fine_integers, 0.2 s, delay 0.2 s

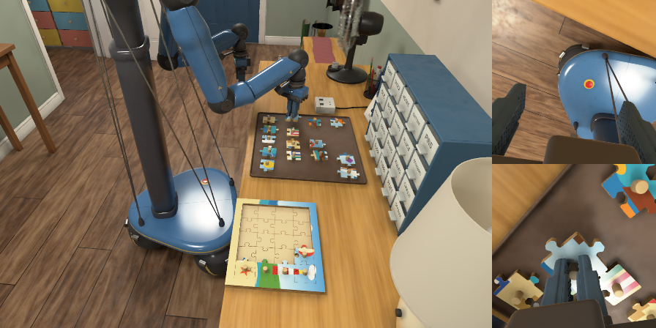R 464 -60 54, 0 0 -100, 68 -74 0, 11. L 290 251 52, 0 0 -100, 0 -100 0, 94. Base. Camera 131 -1174 750, 10 76 -64, 99 -13 0
46448,-6027,5369,-29259,-11425,-41,1082,28994,25055,5247,31389,-5,28,9400,0,0,0

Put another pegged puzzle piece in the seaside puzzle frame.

44083,-15098,5592,-29197,-11520,-12,0,28986,25025,5259,31392,-5,29,9400,0,-3,0
